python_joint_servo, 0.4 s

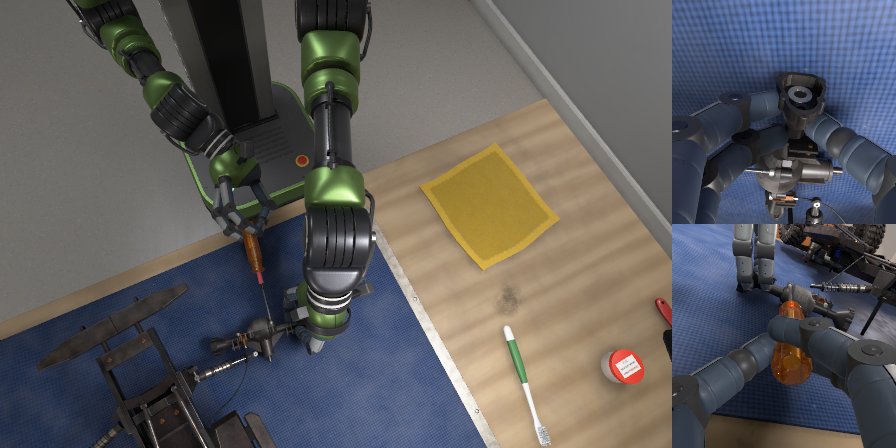R joints -9 -15 121 28 -43 42, 583 -147 52, 98 -14 -11, -8 -88 47, 2, tips 0 -11 143, 12 -1 144, -12 16 145. L joints -24 60 32 5 -56 -158, 745 -137 28, -15 -28 -95, 98 -14 -12, 9, tips 0 20 144, 12 -8 144, -12 -4 145. Torso joints 546. Camera 847 -165 722, -30 21 -93, 44 90 6
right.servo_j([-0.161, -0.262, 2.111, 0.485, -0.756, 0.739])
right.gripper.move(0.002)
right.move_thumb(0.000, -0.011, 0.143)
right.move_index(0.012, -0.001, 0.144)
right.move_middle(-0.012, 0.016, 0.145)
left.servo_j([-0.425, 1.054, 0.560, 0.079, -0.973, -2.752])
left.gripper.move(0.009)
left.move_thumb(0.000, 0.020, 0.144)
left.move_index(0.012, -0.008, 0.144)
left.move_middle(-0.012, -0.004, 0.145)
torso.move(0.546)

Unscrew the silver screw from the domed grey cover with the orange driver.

right.servo_j([-0.350, -0.163, 2.122, -0.382, -1.291, 0.450])
right.gripper.move(0.000)
right.move_thumb(0.000, 0.019, 0.124)
right.move_index(0.012, -0.002, 0.143)
right.move_middle(-0.012, -0.024, 0.118)
left.servo_j([-0.425, 1.055, 0.554, 0.081, -0.971, -2.755])
left.gripper.move(0.000)
left.move_thumb(0.000, -0.014, 0.125)
left.move_index(0.012, 0.024, 0.122)
left.move_middle(-0.012, 0.016, 0.134)
